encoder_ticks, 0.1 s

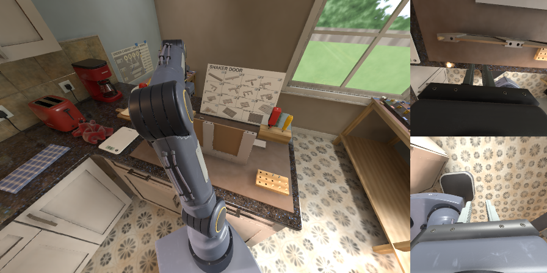R joints -46 -40 -32 127 141 -96 -160, 200 -330 1126, -1 0 -100, 0 -100 0, 32. L joints 35 -8 -32 73 -11 94 -26, 131 586 1252, 2 0 -100, 70 -72 1, 18. Torso joints 577. Base. Head 65 45. Camera 4 74 1594, 30 64 -70, 91 -42 0
1528,1598,1680,3489,3658,960,224,32,2449,1962,1683,2882,1927,3116,1748,18,577,0,0,2048,2790,2557

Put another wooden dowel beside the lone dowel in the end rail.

1528,1597,1679,3489,3658,960,224,32,2423,1882,1805,2985,1867,3122,1889,18,577,0,0,2048,2789,2557
